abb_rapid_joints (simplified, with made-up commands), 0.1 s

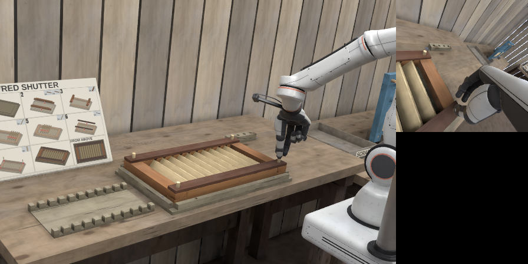R joints -12 -7 136 -64 58 89, 475 -34 100, 0 0 -100, 49 -87 0, 16, tips 20 49 176, 34 87 178, 8 86 178, -14 57 94, -30 55 85. Torso joints 465. Base. Camera -585 1319 725, 70 -63 -33, -64 -76 11
MoveAbsJ [-11.9,-6.7,136.2,-64.0,57.7,89.4], v10, fine, tool0;
g_MoveTo 15.8;
Set_thumb [20.2,49.1,175.9];
Set_index [33.7,86.5,177.8];
Set_middle [8.4,86.0,177.7];
Set_ring [-14.0,57.0,93.8];
Set_little [-30.2,55.3,84.5];
Set_torso [465.3];
Set_base [0.0,0.0,0.0];

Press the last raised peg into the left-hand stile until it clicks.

MoveAbsJ [-12.3,-5.5,137.3,-65.5,56.8,92.4], v80, fine, tool0;
g_MoveTo 18.6;
Set_thumb [21.1,47.0,177.0];
Set_index [34.0,87.1,178.3];
Set_middle [8.5,85.9,177.8];
Set_ring [-14.1,57.1,93.8];
Set_little [-29.8,55.2,84.3];
Set_torso [464.1];
Set_base [0.0,0.1,0.0];
